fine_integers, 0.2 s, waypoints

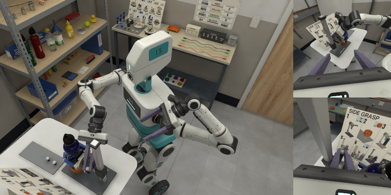R 513 255 176, 52 59 -61, 75 -66 0, 17. L 218 264 286, 77 -27 -57, -34 -94 -1, 100. Base. Camera 561 775 1134, -39 -58 -72, -85 52 4
51314,25543,17631,-23111,-10454,-11278,1660,21785,26401,28552,26186,-4596,13634,10005,0,0,0

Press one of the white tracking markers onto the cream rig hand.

51314,25542,17131,-23111,-10457,-11278,0,21784,26408,28552,26187,-4594,13634,10005,-4,1,1
